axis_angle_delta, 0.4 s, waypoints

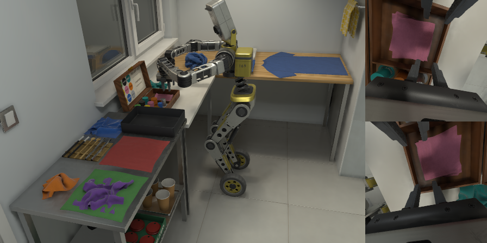R 443 106 116, -1 14 -99, 100 0 -1, 30. L 442 214 115, 0 -14 -99, -100 0 0, 30. Base. Camera -242 2148 959, 25 -84 -48, -96 -26 -5

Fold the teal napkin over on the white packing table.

right position: 1.0 -2.1 -0.2; rotation: -0.98 -0.21 0.02 0.8
left position: 0.0 0.0 0.0; rotation: 0.00 0.90 0.44 0.1
base: 0.0 0.0 0.0
